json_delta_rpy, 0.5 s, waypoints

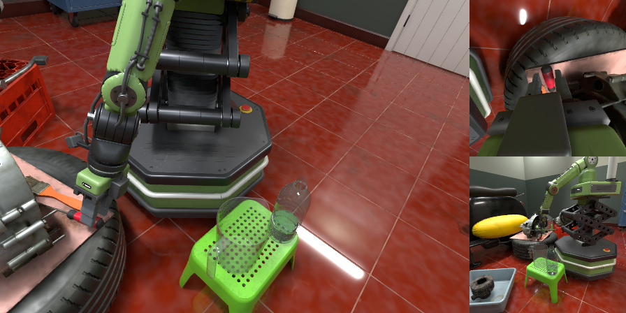R 405 -188 278, 20 -30 -93, 89 -35 30, 30. Camera 776 16 798, -73 14 -67, 8 99 12

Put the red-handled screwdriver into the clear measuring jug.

{"arm": {"position": {"x": 2.3, "y": -2.7, "z": -8.4}, "rotation": {"roll": -0.3, "pitch": 0.1, "yaw": 0.0}, "grip": 0.23}}
